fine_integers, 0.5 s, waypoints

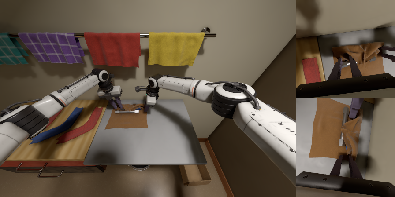R 622 17 789, 18 21 -96, 98 1 19, 26. L 619 205 805, 10 -13 -99, 0 -99 13, 29. Base. Head 0 42. Camera 153 0 1300, 74 0 -67, 0 -100 0
62250,1727,78892,-21526,-22173,-4412,2582,61935,20530,80489,30117,66,1543,2900,0,0,0,16,7329

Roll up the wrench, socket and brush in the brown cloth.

63040,3073,78191,-21636,-22136,-4531,2582,61929,20505,79656,29989,72,1533,2900,-1,1,-1,8,7327
